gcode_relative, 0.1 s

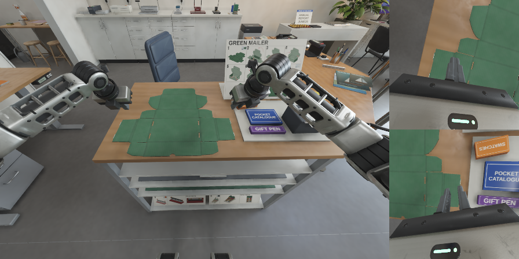R 562 -165 994, 47 14 -87, 27 -96 0, 18. L 584 287 971, 50 3 -87, 6 -100 0, 0. Base. Head 0 47. Camera 120 0 1328, 68 0 -73, 0 -100 0

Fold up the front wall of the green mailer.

T1 G91 G1 X19.6 Y11.2 Z-12.8 A0.2 B-0.5 C-0.5 S0.1
T2 G91 G1 X17.9 Y3.7 Z-13.0 A-0.1 B-0.6 C2.7 S0.4
